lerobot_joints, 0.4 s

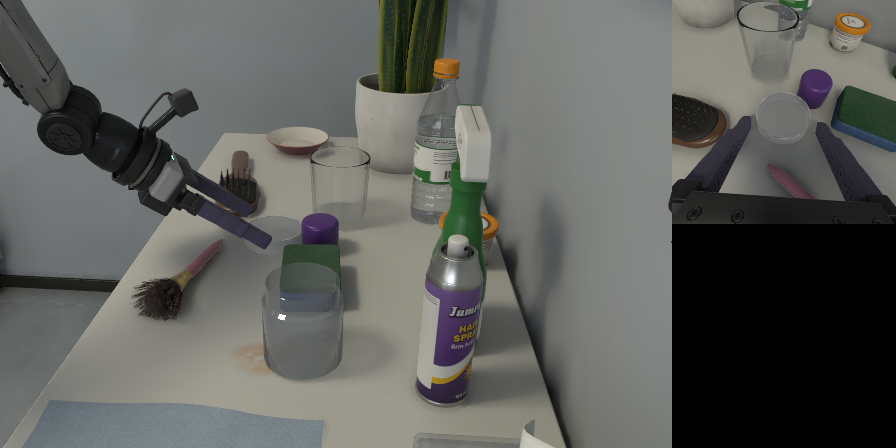R joints -12 -15 85 85 -129 32 -24, 452 -4 32, 73 -27 -63, -34 -94 0, 80. Camera 61 -607 388, 59 67 -45, 75 -66 1
{"j1.pos": -12.1, "j2.pos": -14.8, "j3.pos": 84.9, "j4.pos": 85.3, "j5.pos": -129.3, "j6.pos": 32.3, "j7.pos": -24.3, "grip.pos": 100}

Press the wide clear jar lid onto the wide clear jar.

{"j1.pos": -9.3, "j2.pos": -9.6, "j3.pos": 85.8, "j4.pos": 78.6, "j5.pos": -132.9, "j6.pos": 30.8, "j7.pos": -23.6, "grip.pos": 100}
